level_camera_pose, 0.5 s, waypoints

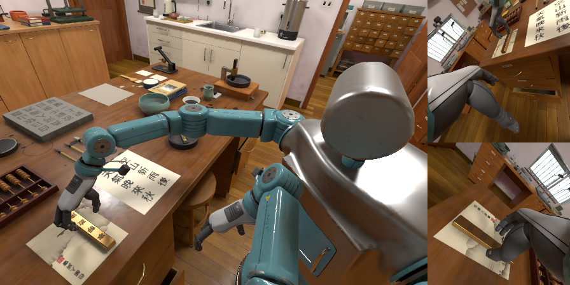R -311 549 328, 0 100 0, -54 0 -84, 47, tips 15 17 124, 21 79 125, 4 78 125. L 65 515 271, 0 100 0, 96 0 29, 96, tips 15 12 123, 21 -106 124, 4 -106 125. Camera 607, 5 61 79, 100 -9 0
R422637332500600500446500416047t500500500i500500500m500500500 L516629318500600500596500529096t500500500i500500500m500500500

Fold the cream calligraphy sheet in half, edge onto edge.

R426633344500600500419500442096t501471499i500527499m500527500
